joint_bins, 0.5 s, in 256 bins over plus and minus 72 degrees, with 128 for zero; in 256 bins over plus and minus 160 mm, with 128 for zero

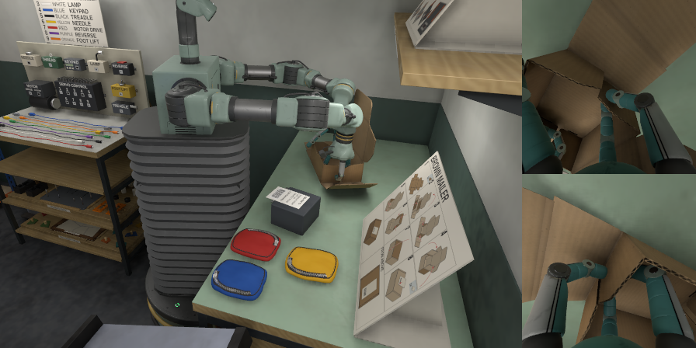R joints 93 17 -110 79 -105 87 122, 545 -79 22, -6 0 -100, -3 100 0, 1, tips 0 -11 132, 6 4 132, -5 5 131. L joints 86 23 -91 77 -125 107 95, 566 119 53, -5 -1 -100, 26 96 -2, 68, tips 0 4 143, 97 -56 127, -6 -8 147. Torso joints 309. Base. Camera 282 -1164 645, -1 87 -49, 100 2 1

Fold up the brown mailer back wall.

128 128 128 128 128 128 128 0 128 127 129 130 129 130 127 129 129 128 128 128 128 128 128 128 99 128 133 132 128 127 128 128 128 128 128 128 128 128
